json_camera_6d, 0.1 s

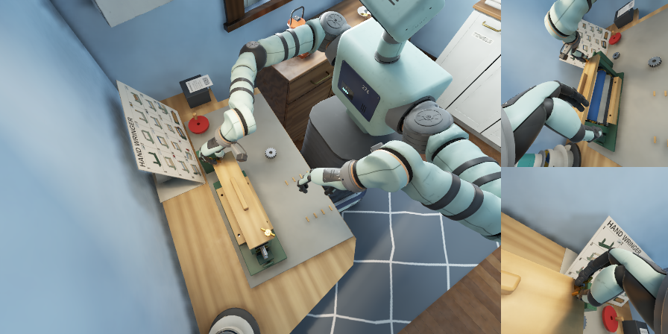R -114 -18 756, 5 46 89, -100 6 3, 8, tips 2 27 103, 17 38 101, 7 59 106. L 167 57 591, 3 51 86, 96 22 -17, 40, tips 12 -13 105, 17 -66 105, 4 -66 105. Base. Camera 875, -6 -45 -89
{"right": {"position": [-0.114, -0.018, 0.756], "rotation": [0.039, 0.887, -0.460, -0.998, 0.058, 0.028], "gripper": 0.008, "thumb": [0.002, 0.027, 0.103], "index": [0.017, 0.038, 0.101], "middle": [0.007, 0.059, 0.106]}, "left": {"position": [0.167, 0.057, 0.591], "rotation": [0.274, -0.832, 0.483, 0.961, 0.220, -0.166], "gripper": 0.040, "thumb": [0.012, -0.013, 0.105], "index": [0.017, -0.066, 0.105], "middle": [0.004, -0.066, 0.105]}, "base": [0.000, 0.000, 0.000]}

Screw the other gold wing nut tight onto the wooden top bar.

{"right": {"position": [-0.117, -0.020, 0.758], "rotation": [0.027, 0.892, -0.452, -0.998, 0.050, 0.039], "gripper": 0.025, "thumb": [0.014, 0.020, 0.105], "index": [0.018, 0.061, 0.105], "middle": [0.004, 0.057, 0.105]}, "left": {"position": [0.162, 0.010, 0.615], "rotation": [0.288, -0.804, 0.521, 0.958, 0.233, -0.170], "gripper": 0.055, "thumb": [0.012, -0.005, 0.105], "index": [0.017, -0.073, 0.105], "middle": [0.004, -0.073, 0.105]}, "base": [0.000, 0.000, 0.000]}
